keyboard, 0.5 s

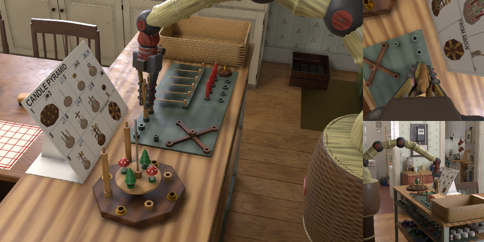R -111 816 1299, -6 99 -12, -87 1 49, 16. Base. Camera 907, 1 57 82, 100 -2 0

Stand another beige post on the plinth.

> r24 s1 x16
